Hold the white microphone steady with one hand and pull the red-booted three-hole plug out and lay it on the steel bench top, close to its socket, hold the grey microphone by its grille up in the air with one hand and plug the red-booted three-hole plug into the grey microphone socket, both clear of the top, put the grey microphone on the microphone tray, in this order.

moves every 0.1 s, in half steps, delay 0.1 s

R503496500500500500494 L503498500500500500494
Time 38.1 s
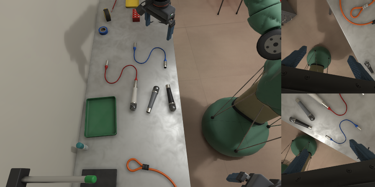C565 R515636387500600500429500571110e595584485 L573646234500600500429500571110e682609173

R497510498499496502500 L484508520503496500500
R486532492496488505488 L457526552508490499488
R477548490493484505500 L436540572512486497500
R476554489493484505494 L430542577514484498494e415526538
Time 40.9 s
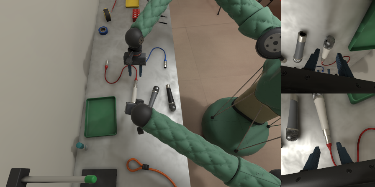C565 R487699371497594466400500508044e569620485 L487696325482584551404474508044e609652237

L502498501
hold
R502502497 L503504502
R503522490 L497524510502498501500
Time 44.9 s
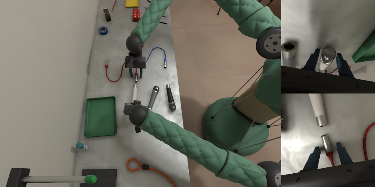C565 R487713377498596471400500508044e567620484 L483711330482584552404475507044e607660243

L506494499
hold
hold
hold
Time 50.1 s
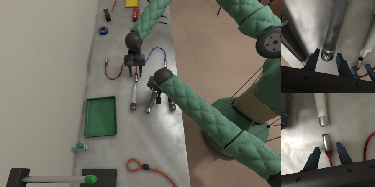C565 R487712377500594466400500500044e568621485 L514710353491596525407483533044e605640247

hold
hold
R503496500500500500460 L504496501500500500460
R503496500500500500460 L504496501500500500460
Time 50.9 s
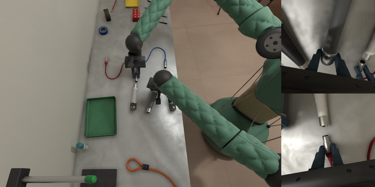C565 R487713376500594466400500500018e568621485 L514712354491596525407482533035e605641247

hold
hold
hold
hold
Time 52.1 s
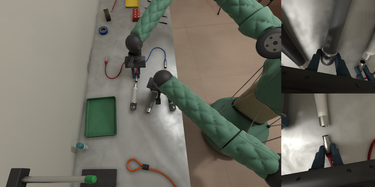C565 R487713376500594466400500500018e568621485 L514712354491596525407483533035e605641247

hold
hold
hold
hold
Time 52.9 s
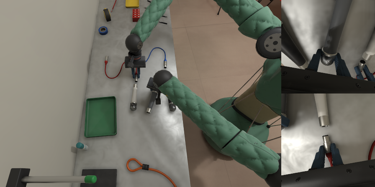C565 R487713376500594466400500500018e568621485 L514712354491596525407483533035e605640247

R503444500 L511426499499516502500
R504446501 L520444498498536503500e498490509
R510454503500494500500 L525464494496558502500e496504512
R516460505502486501500 L531476493496574502500e493522512
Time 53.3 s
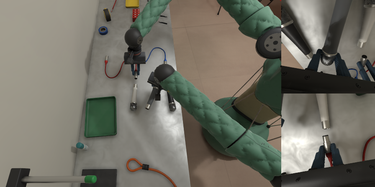C565 R488702376500594466400500500018e571619486 L517698353495596526415482550035e606636246

R521466509503474500500 L533482493498582503500e493524512
R527470511503466500500 L536484490498584503500e493522512
R533474513503464500500e499506502 L537484491498582503500e493518515
R535474514503464500500 L536482493499582504500e494512518
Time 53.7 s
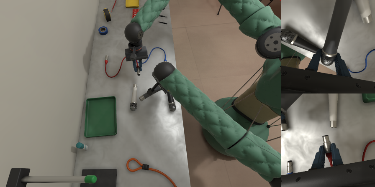C565 R492696378507595468402500479018e573616488 L523695351508597523460482590035e606639245

R535476514503464500500e499512502 L535486491499582504500e494514518
R532472515503464500500 L533482490501584506500e495510513
R533476513503464500500 L533484490501582506500e496508512
R535478514503462500500 L534486489502582504500e496510512
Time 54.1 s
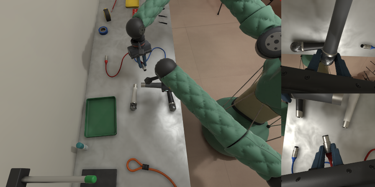C565 R498691381514595472410500457018e575616489 L530693350516597517513481597035e605639246

R533474516503462500500 L533484490502584504500e496504512
R532476515502466501500e499508502 L532484492502578504500e496500515
R521484509502480501500e497512500 L521488496502548501500
Re489512494 L510494497500516500500
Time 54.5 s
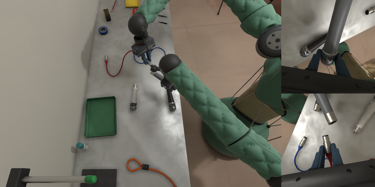C565 R505687385520596479426501433018e578616490 L537690348521598506570481568035e605639246

hold
R501496498500500500500
L502496501502500501500
hold
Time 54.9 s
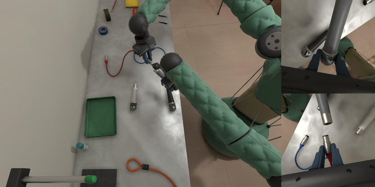C565 R505687385521596480427502432018e577616490 L537690347521598505572481567035e605639246

hold
R501502496484498518500 L507494501515500487500
R499506492467494533500 L512494501529498469500
R499504489459494539500 L513494500534498463500
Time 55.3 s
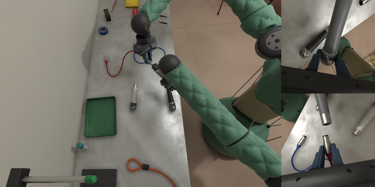C565 R505688384510595469429485431018e584615493 L538690348532594516569466564035e605646245

R499502489458494538500 L512492501534498463500e495568513
R497502490458494538500e558526533 L510492500534498463500e497544513
R497500490459494539500e553534533 L509490502536498464500e495540513
R499498492459494539500e548548533 L510488500534498466500e496556518
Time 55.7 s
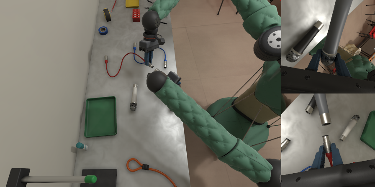C565 R504689381488580442442447439018e599618501 L540688348555574538554434552035e606656244

R502502491462494536500 L508492499531498466500e497570523
R501498496474498523500 L506490499520498478500
L503496500509500492500
hold
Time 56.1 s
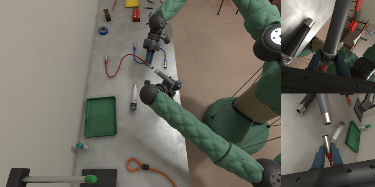C565 R504689380477565428454427450018e606628506 L540688348566557549541418540035e606666245

hold
R503496500 L504496501
hold
hold
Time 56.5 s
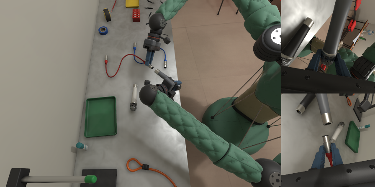C565 R504689380477565428454427449018e606628506 L541688348566557549541418540035e606666246

L503496502
R503496500
hold
hold
R509490492497492498500
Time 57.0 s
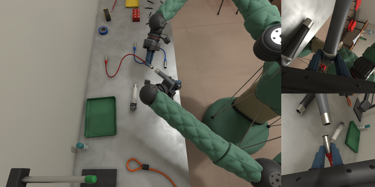C565 R504689380477565428454427449018e606628506 L541688348566557549541418540035e606666246

R515484484495486493500
R516482480493484489500 L503496500
R516484480493484489500
R514488483
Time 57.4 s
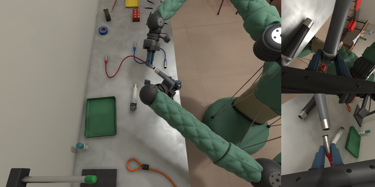C565 R506687377488563423455428448018e603634506 L541688348566557549541418540035e606666246

R514496485
R510498490
R505500494
R502502494
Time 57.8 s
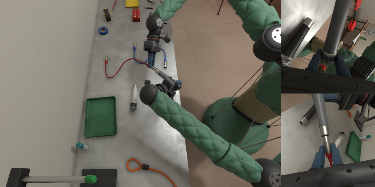C565 R508687374490563423455428447018e602634505 L541688348566557549541418540035e606666245

R502502494
R504496498506508505500
R507492501511516511500
R511490499509514512500
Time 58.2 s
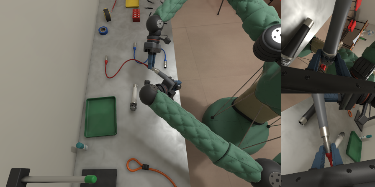C565 R508687374486565425455428447018e603629505 L540688348566557549541418541035e606666246

R512490497505508507500
hold
hold
hold
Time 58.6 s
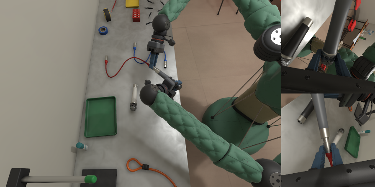C565 R509686374479566428455428447018e605626505 L541688348566557549541418540035e606667245

R505496497499500502500
hold
R507496498
R507496498
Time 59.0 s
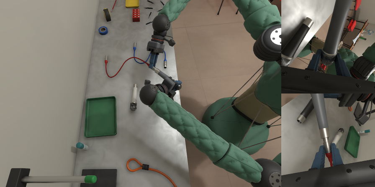C565 R509686374478566428455428447018e605626505 L541688348566557549541418540035e606667245

R512496491
R520496485
R522498482
R523498480
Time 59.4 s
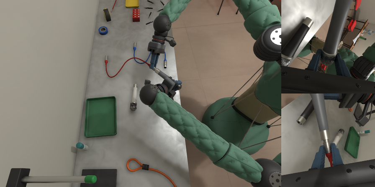C565 R510686372477566428455428447018e605624505 L541688348566557549541418540035e606667245

R523498480500498497500 L499496504499498502500
R521498483
R520498485
R517498485
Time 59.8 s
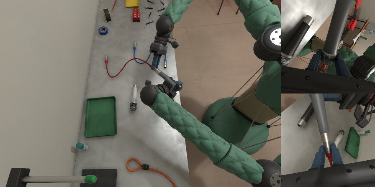C565 R512686371476567429454428448018e605623504 L542688347566557548541418540035e607667245

R510498490
R502498497
R496498505
R494498508e486514499
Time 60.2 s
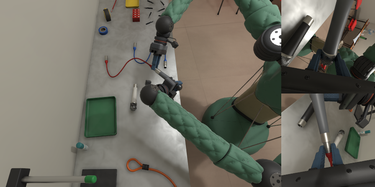C565 R511686372477566429455428447018e605624505 L541688348566557548541418541035e606666246

R495496506e485506496
hold
R500496503
hold
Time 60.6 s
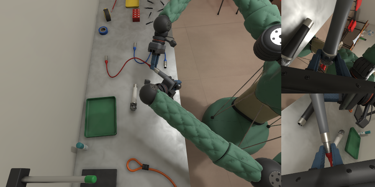C565 R510686372479566428455428447018e605624505 L541688348566557549541418541035e606666246

R499496504500500500530
hold
hold
hold
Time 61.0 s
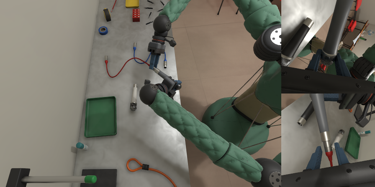C565 R510686373479566428454428447048e605625505 L541688348566558549541419541035e606666246

R507498498503500500500 L503496500498500503500
R514498488511500489500 L503498500482498519500
R526498477520498475500 L501500498463498537500
R532498472523496470500 L498498496454498546500
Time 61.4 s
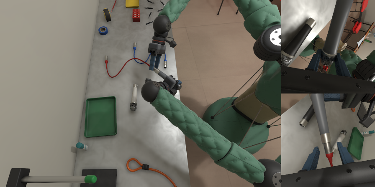C565 R513687370486573433449437442048e600621502 L541688348557572540550431552035e606658244

R533498475523496470500 L497496498453500547500e493394512
R528498477525498471500 L500498497454500546500
R528498477529500472500 L500496497453500547500e499392524
R528500477529502472500 L498496496454498546500
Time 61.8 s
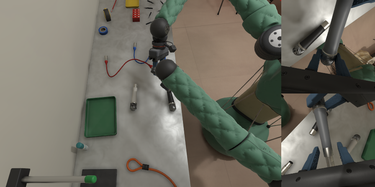C565 R519687365504586449438462431048e587618496 L540689347527596509567475570035e606634245

R527498478527500475460 L498492496457498542500
R518498486517500485460 L500492497473500527500
R509496495507500495460 L503494500
R504496498500500500475
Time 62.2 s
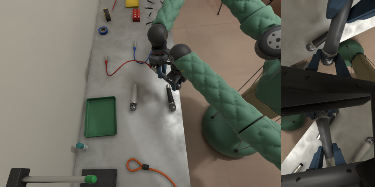C565 R522687362515591461434479428025e578620491 L539689347508599488568503573035e607621249

hold
hold
hold
L503498502500502500519
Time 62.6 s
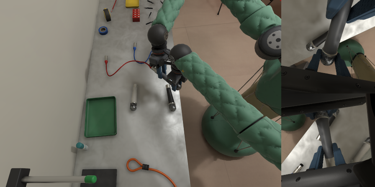C565 R522688362515591461434479428025e578620491 L539689346508599488568503573035e607621249

hold
hold
hold
L502480501
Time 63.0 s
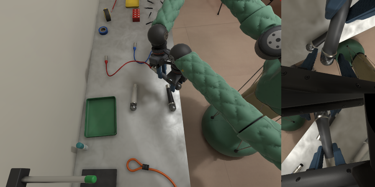C565 R522688362514591460434479428025e578620491 L539689347508599488569503573054e607621249

L499454504e498482519
R483496489500510497500 L506438499
R448502469501526496500 L520438488
R421508451501538496500 L522454482
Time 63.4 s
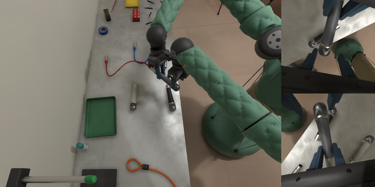C565 R517688359513591459428480434025e573622489 L541678346508599488569503573054e609615248

R411510445499544494500 L513478487
R408508449501546493500
R407508450501546493500 L504496501
R410508450499546494500
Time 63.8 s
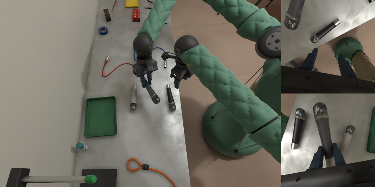C565 R496691347504590457409486461025e558633480 L542675345508599488569503573054e610614247

R410508450499546494500
R410506450499546494500
R408506449501546496500
R410506450501546496500
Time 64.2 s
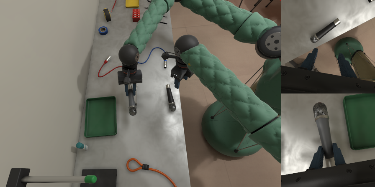C565 R476694336494591458401491495025e545648468 L542675344508599488569503573054e610614247

R410508450499546494500
R410506450499546494500e443570417
R410508450501546496500 L504496501
R410506450501546496500
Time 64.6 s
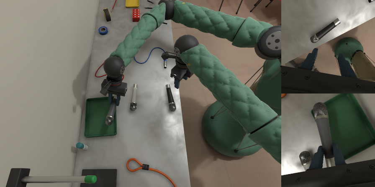C565 R456697325485591462404496529025e533663451 L542675345508599488569503573054e610614247

R411508451499546494500
R431502461501536496500
R468496483501518498500
R494492498
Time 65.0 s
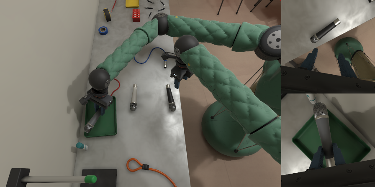C565 R441700318480592467414500551025e526670437 L542676344508599488569503573054e610614247

hold
L504496501
hold
L501498498
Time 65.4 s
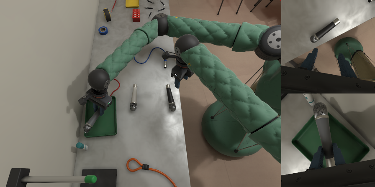C565 R441700318480592467414499551025e526670436 L542675345508599488569503573054e610614247

L500498497
L501498498
hold
R504494498
hold
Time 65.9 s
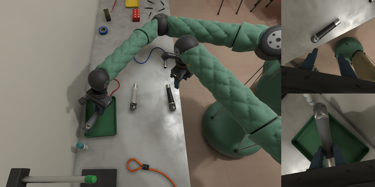C565 R441700318480592467414499552025e526670436 L542675344508599488569503573054e610614247

R503498500
R503516500499500502500
R503536500499502502500
R503540500
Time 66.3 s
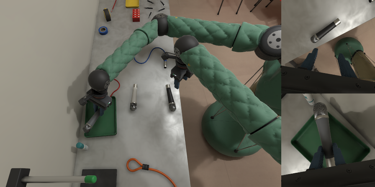C565 R441703317479592467414499552025e526671437 L542675344508599488569503573054e610614247

R503530500
R503520500
R503510500
hold
